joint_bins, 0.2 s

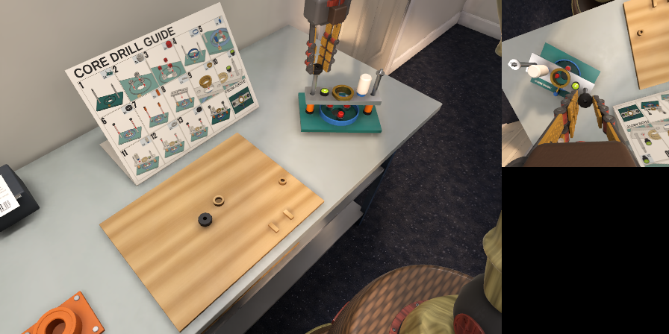R joints 31 22 21 74 0 63 165, 598 -336 180, 0 0 -100, 27 96 0, 30. Torso joints 131. Camera 170 294 700, 46 -42 -78, -69 -72 -1

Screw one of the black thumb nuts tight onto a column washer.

128 128 128 128 128 128 128 83 128
